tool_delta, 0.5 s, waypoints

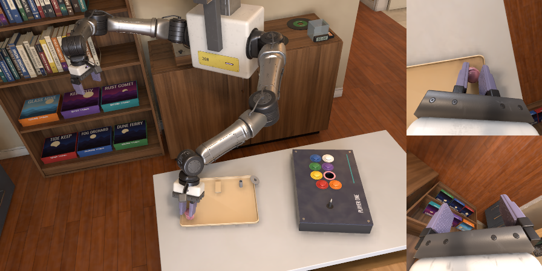R -546 770 1232, 1 100 -2, -43 -2 -90, 94. L -148 987 737, -14 89 -42, -95 0 32, 23. Base. Camera 1860, -6 66 75, 100 10 0

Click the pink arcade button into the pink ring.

L489446453503500494489 B500500500
